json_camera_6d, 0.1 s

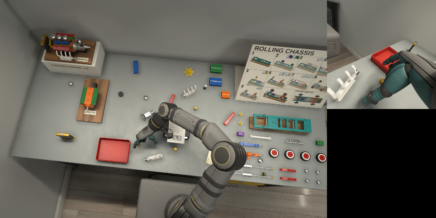R -81 160 1097, 1 67 74, -98 16 -14, 59, tips 12 -9 103, 13 88 104, 5 36 63. Base. Camera 1153, 0 -31 -95
{"arm": {"position": [-0.081, 0.160, 1.097], "rotation": [0.212, 0.721, -0.659, -0.977, 0.160, -0.139], "gripper": 0.059, "thumb": [0.012, -0.009, 0.103], "index": [0.013, 0.088, 0.104], "middle": [0.005, 0.036, 0.063]}, "base": [0.000, 0.000, 0.000]}

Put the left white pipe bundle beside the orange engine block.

{"arm": {"position": [-0.056, 0.189, 1.096], "rotation": [0.223, 0.669, -0.709, -0.969, 0.233, -0.085], "gripper": 0.059, "thumb": [0.012, -0.010, 0.103], "index": [0.013, 0.089, 0.104], "middle": [0.005, 0.036, 0.063]}, "base": [0.000, 0.000, 0.000]}
